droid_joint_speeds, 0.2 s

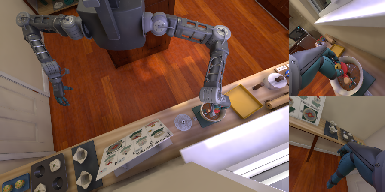R joints 89 107 -104 144 -129 53 -132, 370 -366 141, 0 0 -100, 100 0 0, 96, tips 15 -12 123, 21 106 124, 4 106 125, -13 107 122. L joints 28 79 -27 104 46 -109 109, 442 581 173, -1 0 -100, 12 -99 0, 18, tips 22 -30 124, 25 -64 125, 5 -61 124, -10 -43 55. Torso joints 293. Base. Camera 665 244 943, -35 -10 -93, -4 99 -9

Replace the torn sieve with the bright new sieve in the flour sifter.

[0.00, 0.00, 0.00, 0.00, 0.00, 0.00, 0.00, 0.00, 0.000, 0.000, 0.000, 0.000, 0.000, 0.000, 0.000, 0.000, 0.000, 0.000, 0.000, 0.000, 0.01, 0.00, 0.01, 0.01, 0.00, -0.02, 0.00, 0.95, -0.022, 0.146, 0.074, 0.021, -0.085, 0.035, 0.001, -0.059, 0.024, 0.000, 0.000, 0.000, 0.000, 0.000, 0.000, 0.00]
